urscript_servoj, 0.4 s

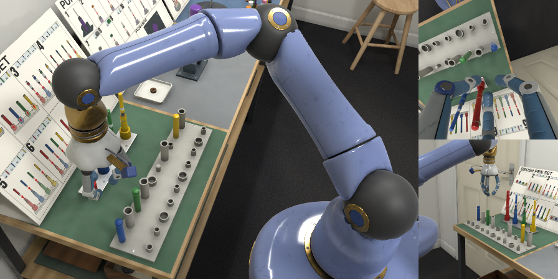R joints -139 -63 -94 93 -64 85 11, 546 55 161, 1 -1 -100, 78 63 1, 27, tips 0 -22 147, 19 10 147, -19 11 147. Torso joints 533. Base. Camera 257 420 801, 15 -64 -75, -95 -31 7
servoj([-2.4212, -1.1063, -1.6320, 1.6305, -1.1214, 1.4865, 0.1947])
rq_move(207)
set_thumb([0.000, -0.022, 0.147])
set_index([0.019, 0.010, 0.147])
set_middle([-0.019, 0.011, 0.147])
set_torso([0.533])
set_base([0.000, 0.000, 0.0000])

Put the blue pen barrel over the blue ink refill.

servoj([-2.4106, -1.2041, -1.5960, 1.8138, -1.2234, 1.4572, -0.5723])
set_middle([-0.018, 0.011, 0.147])
